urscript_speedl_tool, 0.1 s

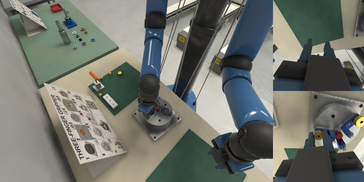R 27 632 312, 1 100 1, 55 -1 83, 25. L 247 540 90, 0 100 0, -26 0 97, 35. Base. Camera 763, -4 82 57, 100 5 0

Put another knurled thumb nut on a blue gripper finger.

speedl(in_tool([0.003, -0.008, 0.001, -0.01, -0.01, 2.09]), a=5) # right
rq_move(215) # right
speedl(in_tool([0.000, 0.000, 0.000, 0.00, 0.00, 0.00]), a=5) # left
rq_move(161) # left
set_base([0.000, 0.000, 0.00])
